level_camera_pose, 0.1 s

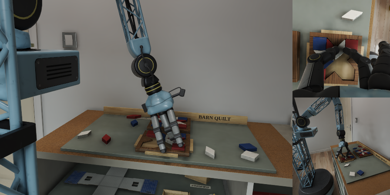R 111 333 882, 43 90 -7, -16 0 -99, 9, tips 0 -18 176, 30 114 165, 0 14 177, -30 113 166. Camera 391, 1 21 98, 100 -2 0
R528583470543590493484500401009t500500500i500500500m500500500r500500500

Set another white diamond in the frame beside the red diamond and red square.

R528583470543590493484500401022t500492500i500509493m500509500r500508494
